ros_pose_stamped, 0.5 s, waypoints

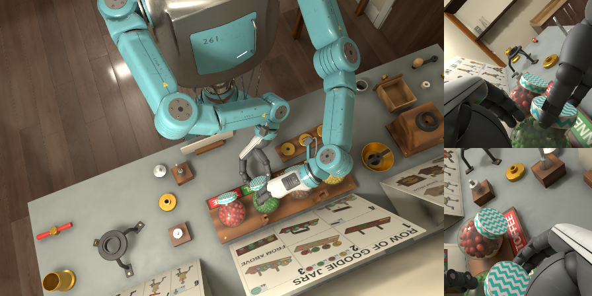R 516 -56 925, 91 -8 -41, -34 -72 -60, 49, tips 14 14 124, 21 79 125, 4 77 124. L 570 -44 936, 1 -26 -97, -3 96 -26, 46, tips 14 -17 124, 21 -77 125, 4 -79 126. Base. Camera 716 -198 1853, -34 8 -94, 37 93 -6
right_pose: {position: {x: 0.5158, y: -0.0561, z: 0.9248}, orientation: {x: -0.772, y: 0.333, z: -0.514, w: 0.168}}
right_gripper: {position: 0.0485}
right_thumb: {thumb_x: 0.0144, thumb_y: 0.0144, thumb_z: 0.1240}
right_index: {index_x: 0.0206, index_y: 0.0790, index_z: 0.1254}
right_middle: {middle_x: 0.0044, middle_y: 0.0769, middle_z: 0.1244}
left_pose: {position: {x: 0.5698, y: -0.0444, z: 0.9361}, orientation: {x: -0.018, y: 0.991, z: -0.132, w: 0.004}}
left_gripper: {position: 0.0460}
left_thumb: {thumb_x: 0.0144, thumb_y: -0.0169, thumb_z: 0.1244}
left_index: {index_x: 0.0206, index_y: -0.0766, index_z: 0.1253}
left_middle: {middle_x: 0.0043, middle_y: -0.0792, middle_z: 0.1257}
base: {forward: 0.0000, left: 0.0000, turn_left: 0.000}

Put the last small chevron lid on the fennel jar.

right_pose: {position: {x: 0.5150, y: -0.0566, z: 0.9277}, orientation: {x: -0.772, y: 0.338, z: -0.513, w: 0.162}}
right_gripper: {position: 0.0338}
right_thumb: {thumb_x: 0.0170, thumb_y: 0.0350, thumb_z: 0.1212}
right_index: {index_x: 0.0196, index_y: 0.0653, index_z: 0.1234}
right_middle: {middle_x: 0.0051, middle_y: 0.0724, middle_z: 0.1241}
left_pose: {position: {x: 0.5692, y: -0.0433, z: 0.9317}, orientation: {x: -0.017, y: 0.992, z: -0.128, w: 0.001}}
left_gripper: {position: 0.0431}
left_thumb: {thumb_x: 0.0148, thumb_y: -0.0180, thumb_z: 0.1244}
left_index: {index_x: 0.0205, index_y: -0.0755, index_z: 0.1253}
left_middle: {middle_x: 0.0045, middle_y: -0.0766, middle_z: 0.1256}
